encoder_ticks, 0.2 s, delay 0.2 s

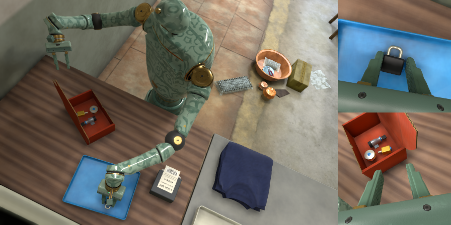R joints 59 43 -23 92 124 -104 -7, 579 -231 202, 25 71 -66, 94 -34 -1, 39. L joints 78 35 -66 48 72 -82 75, 702 432 25, 34 27 -90, 61 -80 -1, 37. Torso joints 261. Base. Camera 746 609 1226, -41 -30 -86, -80 58 18
2722,2540,1786,3097,3457,867,1969,39,2940,2442,1302,2590,2869,1117,2900,37,261,0,0,2048

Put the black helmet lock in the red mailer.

2722,2541,1786,3097,3457,867,1969,39,2968,2481,1321,2698,2919,998,2964,27,261,0,0,2048
